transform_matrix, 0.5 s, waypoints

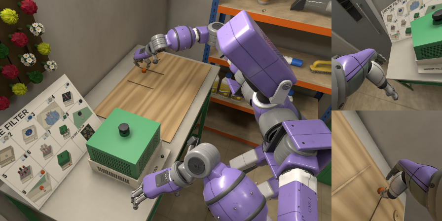R 506 -546 87, -12 -34 -93, 94 -34 0, 23, tips 15 21 124, 15 73 125, 6 44 75, -10 40 66. L 503 253 202, 0 0 -100, -100 0 0, 96, tips 15 12 123, 21 -106 124, 4 -106 125, -13 -107 122. Base. Camera 536 566 882, -11 -69 -72, -99 11 4
right matrix: 0.318 0.940 -0.122 0.506 0.877 -0.341 -0.340 -0.546 -0.361 0.001 -0.932 0.087; gripper: 0.023; thumb: 0.015 0.021 0.124; index: 0.015 0.073 0.125; middle: 0.006 0.044 0.075; ring: -0.010 0.040 0.066
left matrix: 0.000 -1.000 0.000 0.503 -1.000 0.000 -0.001 0.253 0.001 0.000 -1.000 0.202; gripper: 0.096; thumb: 0.015 0.012 0.123; index: 0.021 -0.106 0.124; middle: 0.004 -0.106 0.125; ring: -0.013 -0.107 0.122
base: 0.000 0.000 0.000

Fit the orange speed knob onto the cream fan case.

right matrix: 0.302 0.946 -0.118 0.500 0.877 -0.325 -0.354 -0.593 -0.373 0.004 -0.928 0.058; thumb: 0.015 0.020 0.124
left matrix: 0.001 -1.000 0.000 0.504 -1.000 -0.001 -0.001 0.253 0.001 0.000 -1.000 0.202
